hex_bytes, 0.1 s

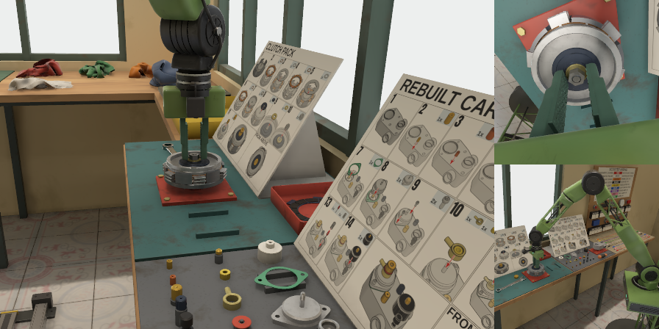R -93 284 834, 0 100 0, 98 0 20, 25. Base. Camera 1154, 1 33 94, 100 -4 0

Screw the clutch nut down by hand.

7FF806804801801606C2E800800800
